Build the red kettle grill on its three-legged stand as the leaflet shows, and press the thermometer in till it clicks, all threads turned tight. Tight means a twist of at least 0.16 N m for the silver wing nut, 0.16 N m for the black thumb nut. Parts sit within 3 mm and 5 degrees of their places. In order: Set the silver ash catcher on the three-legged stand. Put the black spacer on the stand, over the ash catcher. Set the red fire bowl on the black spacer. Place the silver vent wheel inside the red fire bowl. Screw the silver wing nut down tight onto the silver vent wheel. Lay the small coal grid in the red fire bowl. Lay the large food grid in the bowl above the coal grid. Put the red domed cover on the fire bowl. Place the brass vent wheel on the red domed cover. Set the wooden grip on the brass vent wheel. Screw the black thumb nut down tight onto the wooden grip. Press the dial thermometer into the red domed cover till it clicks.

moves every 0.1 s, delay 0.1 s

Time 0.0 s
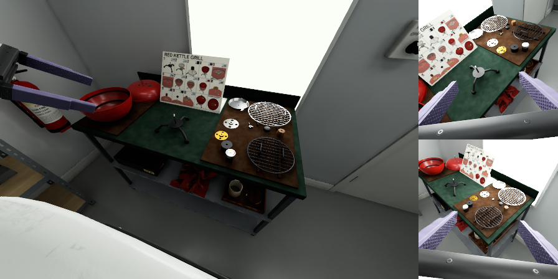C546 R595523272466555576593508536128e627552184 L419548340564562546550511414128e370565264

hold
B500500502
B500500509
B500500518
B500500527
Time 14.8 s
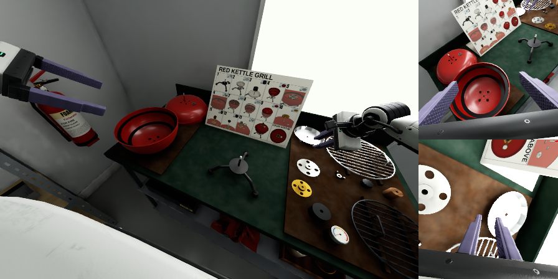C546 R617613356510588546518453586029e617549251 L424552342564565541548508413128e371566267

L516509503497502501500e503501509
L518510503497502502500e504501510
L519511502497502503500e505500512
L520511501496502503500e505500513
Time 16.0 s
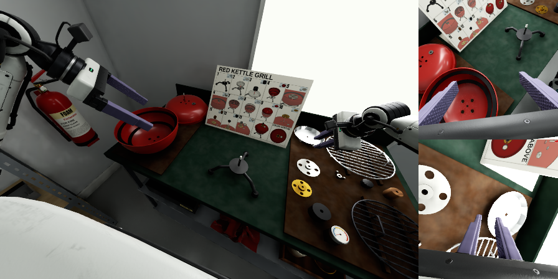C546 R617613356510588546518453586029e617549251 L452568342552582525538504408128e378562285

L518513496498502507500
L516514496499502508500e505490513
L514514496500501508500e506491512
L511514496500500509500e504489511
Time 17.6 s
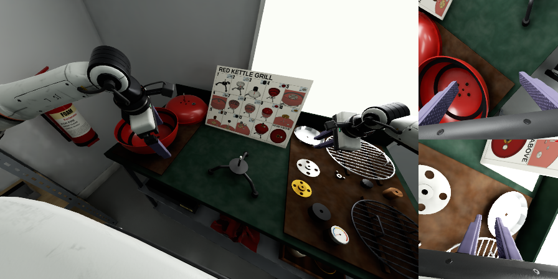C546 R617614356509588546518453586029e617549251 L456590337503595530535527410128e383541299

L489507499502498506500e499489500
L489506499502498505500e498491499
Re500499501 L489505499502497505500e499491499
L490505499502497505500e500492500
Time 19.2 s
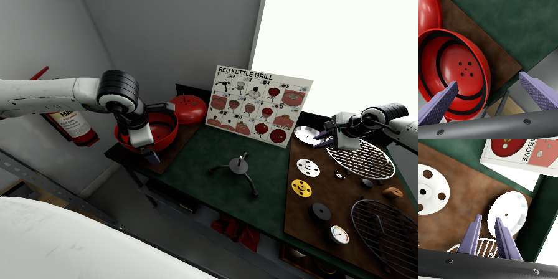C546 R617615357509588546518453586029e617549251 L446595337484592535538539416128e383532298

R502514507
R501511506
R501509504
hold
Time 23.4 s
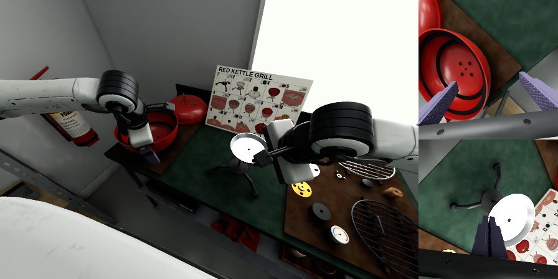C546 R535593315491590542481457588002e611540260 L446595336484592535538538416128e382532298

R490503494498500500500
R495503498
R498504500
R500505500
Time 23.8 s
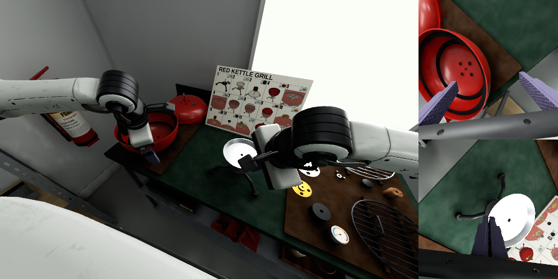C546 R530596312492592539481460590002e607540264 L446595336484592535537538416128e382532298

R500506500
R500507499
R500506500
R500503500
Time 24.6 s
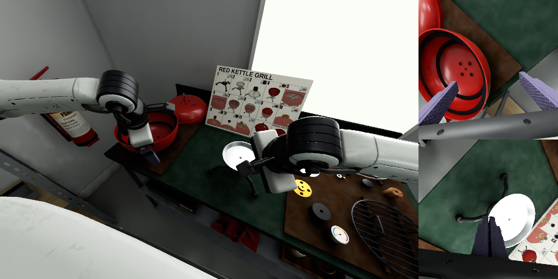C546 R530599312492592539481460590002e607542264 L446595336484592535538538416128e382532298

R500519500
R500523501
R500522501
R500517500
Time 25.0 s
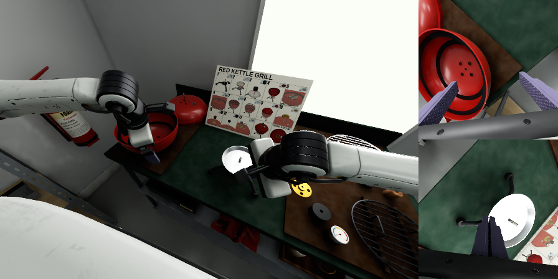C546 R530608313492592539481460590002e607547263 L446595336484592535538538416128e382532298

R500510500
R500505500
R500501500500500500512
hold
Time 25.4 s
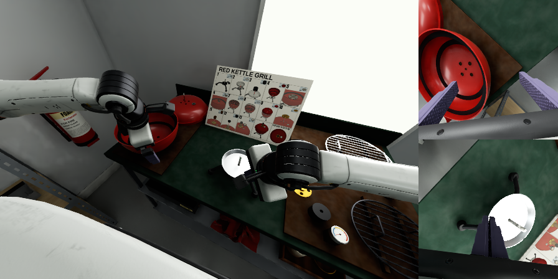C546 R530611313492591540481460589002e607549263 L446595336484592535538539416128e382532298

hold
hold
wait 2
R500499499
R501490495
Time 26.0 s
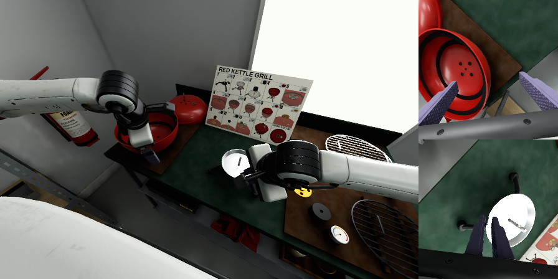C546 R530611313492592539481460589014e607549263 L446595336484592535538538416128e382532298

R504481491500502501500
R512481487499508504500
R521485485497514508500
R533491483496520512500
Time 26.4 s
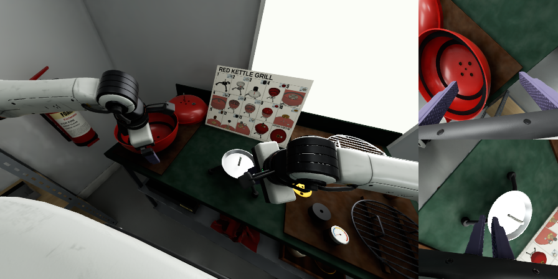C546 R533604308491592539490460591014e613546257 L446595336484592535538538416128e383532298

R542497480496524514514e537500447
R546500479496526515500
R547502479496526515533
R548504480496526515500
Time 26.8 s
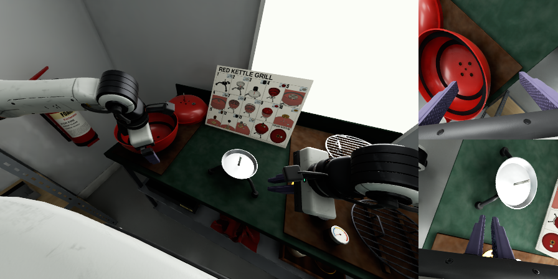C546 R549602301486591538527466590014e624546238 L446595336485592535538538416128e382532298

R548505481496527515540
R547507482496526515535
R545509483496525514526
R539511485496522512500
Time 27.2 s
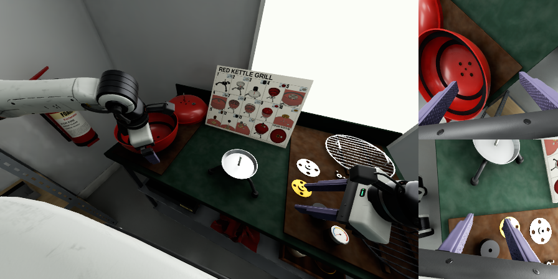C546 R573605291479589540570485570076e631543200 L446595336485592535538538416128e382532298

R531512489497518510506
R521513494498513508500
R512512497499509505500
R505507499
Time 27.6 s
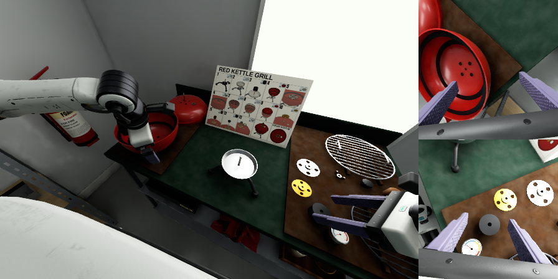C546 R584610287476588542586498551085e630540191 L446595336484592535538538416128e382532298

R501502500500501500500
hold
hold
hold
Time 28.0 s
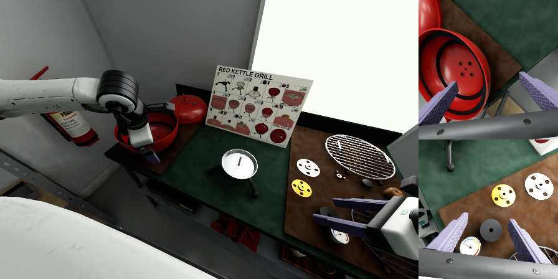C546 R586612287477587543588500548085e630540189 L446595336484592535538538416128e382532298

R501499501499506500500
R503498501499514500500
R505497501498521501500
R506497500498526501500
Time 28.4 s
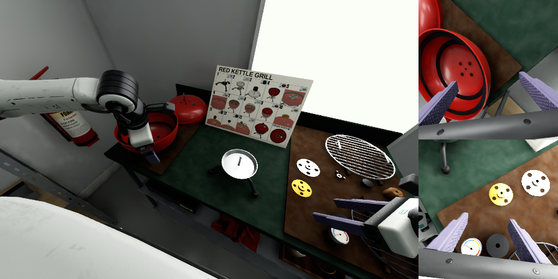C546 R586611287483588545594501535085e630540190 L446595336484592535538538416128e382532298

R506498500498529501500
R507498499497530501500
R508499498497530501500
R508499497498531501500
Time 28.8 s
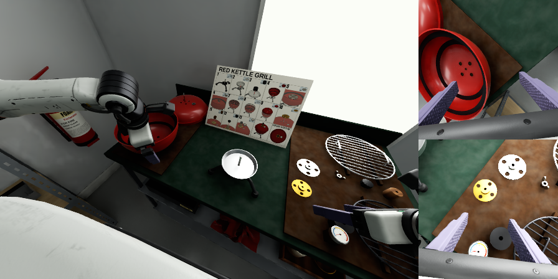C546 R589610287502589545600503491085e631543196 L446595336484592535538538416128e382532298

R507500496498531501500e502506526
R507501495497531501500
R507501494497531501500
R505502494497530501500
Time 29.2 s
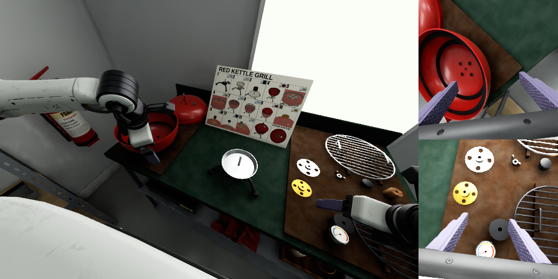C546 R593610285520591536585503447085e631546208 L446595336484592535538538416128e382532298

R504502494497530501500
R503502493498529501500
R503503494498525500500
R502503496498520500500
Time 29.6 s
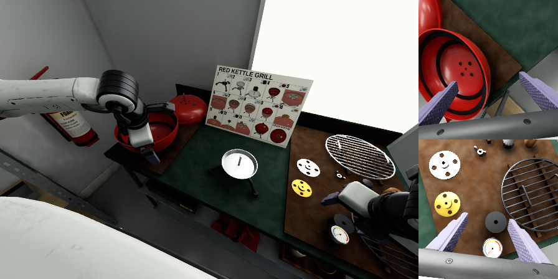C546 R594611282532592522553502415085e630551219 L446595336484592535537539416128e382532298

R501502497499514500500
R500501498499509500500
R500501499
R500500500500501500500
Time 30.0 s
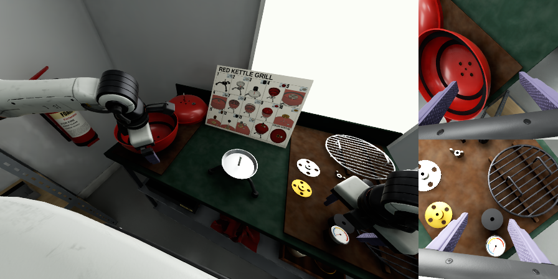C546 R595612281535593513536500407085e628552224 L446595336484592535537539416128e382532298

hold
R500500500
R500501500500500500496
R501502500
R502503499500500500491
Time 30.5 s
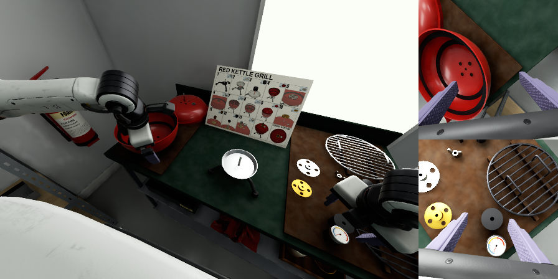C546 R595612281535593513535500406085e628552223 L446595336484592535538538416128e382532298

R503503499
R503503499500500500496
R503504499
R502504499500500500496
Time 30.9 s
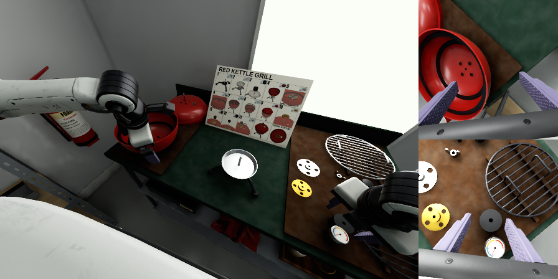C546 R596613280535593513535500406072e629552222 L446595336484592535538538416128e382532298

R502504499
R502504499500499500495
R502504499
R502504499
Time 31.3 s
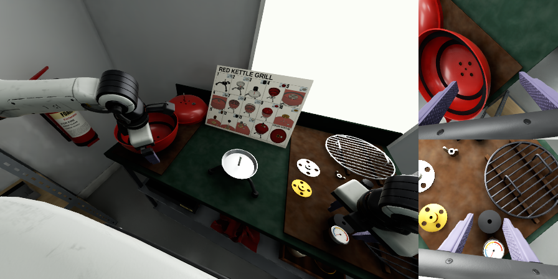C546 R597615280535593514536500407063e629553220 L446595336484592535538538416128e382532298

R503505499
R503507500
R503511500
R503514501
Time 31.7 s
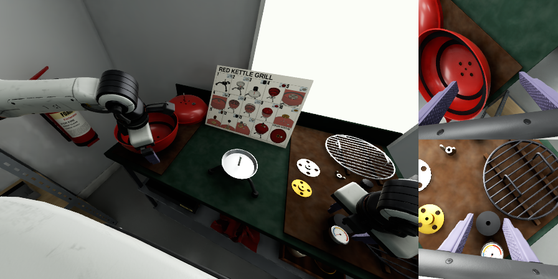C546 R598618280535593514536500407063e629553219 L446595336484592535538538416128e382532298

R501509501
R500503500
hold
hold
R500500500500500500475
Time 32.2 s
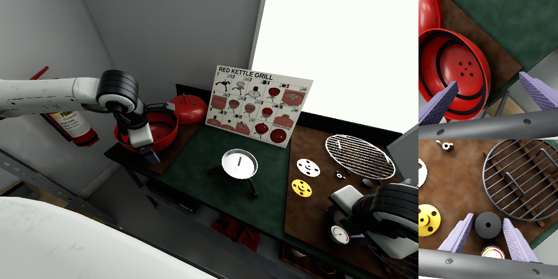C546 R599621280535593514536500407063e629554219 L446595336484592535538538416128e382532298

hold
hold
hold
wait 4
R499490503500499500500e502493502
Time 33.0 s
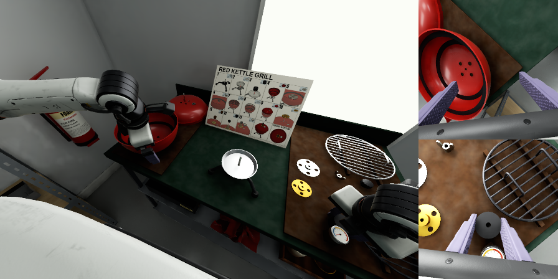C546 R599621280535593514536500407048e629554219 L446595336484592535538538416128e382532298

R497481507500496500500
R491477519500489500500
R483478531500483500500
R475480538500479500500
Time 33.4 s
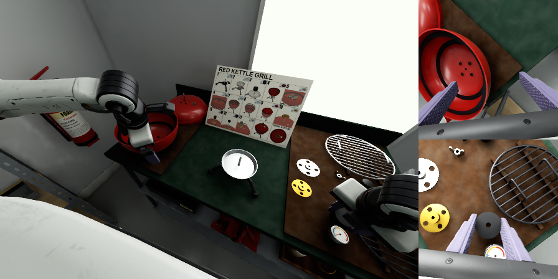C546 R596613286533593518547500412048e628551225 L446595336484592535538539416128e382532298

R469481541500476500500
R465482540501476500500
R461483537501476500500
R458484534501475500500e485493533
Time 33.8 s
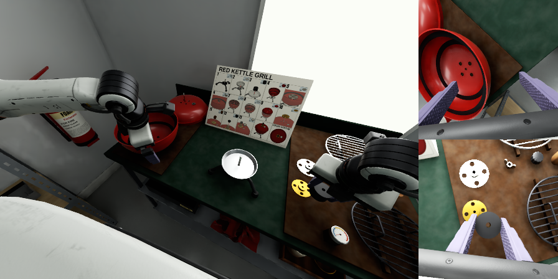C546 R582605303525593528575500434048e623551241 L446595336484592535537539416128e382532298

R456485531501475500500e483492532
R453486527501476501500e482493530
R451486524500476501500
R450486519500476500500
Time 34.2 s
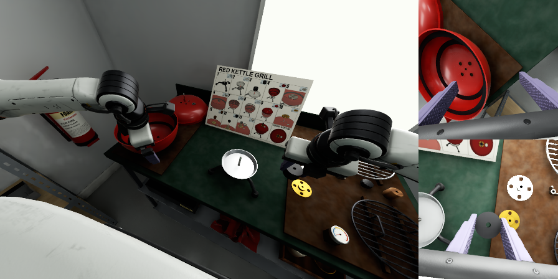C546 R561599316513593535594500466048e614547255 L446595336484592535537539416128e382532298

R451487514501477500500
R456490509501481501500
R464492505500484501500
R474495503500488500500
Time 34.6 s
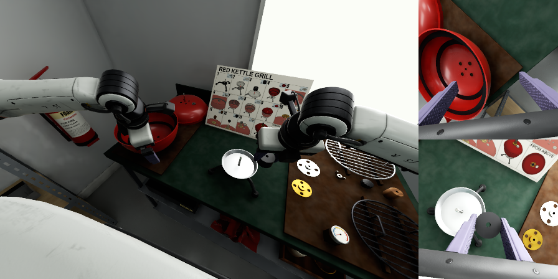C546 R541594322501593537600500498048e605545265 L446595336484592535537539416128e383532298

R484497501501493500500
R492499500500497501500
R498499500500499501500
hold
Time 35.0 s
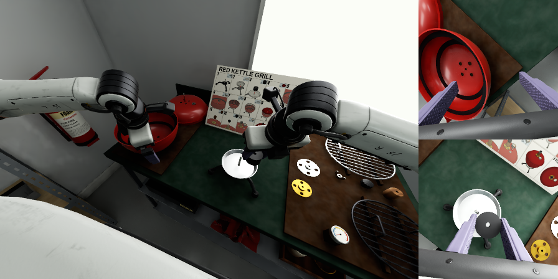C546 R534592322497593538600500508048e603545266 L446595336484592535538539416128e382532298

hold
R495502504
R489504509
R485505511500500499500
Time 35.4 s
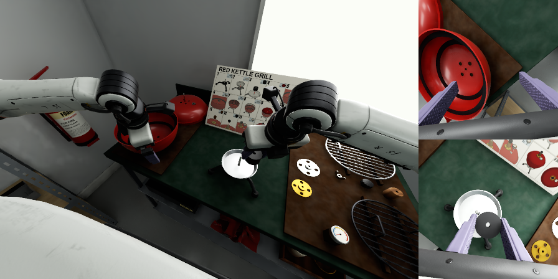C546 R533593324497593538600500508048e601545268 L446595336484592535538539416128e382532298

R485504511
R489502509
R493502506500500500500
R496503503
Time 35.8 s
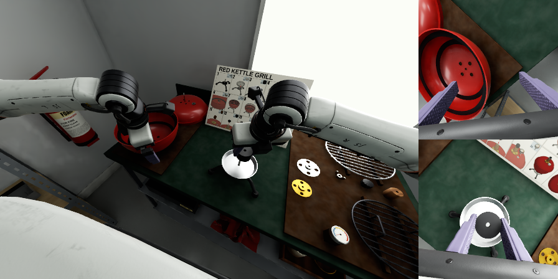C546 R527595328498593537600499508048e596546272 L446595336484592535538538416128e382532298

R499504501
R500505500
R501506500
R500506500
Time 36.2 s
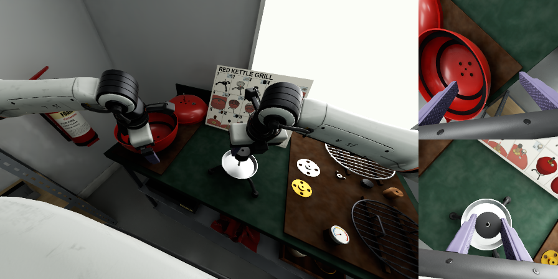C546 R527597328498593537600499508048e595547272 L446595336484592535537538416128e382532298

R500504499
R500502499
hold
hold
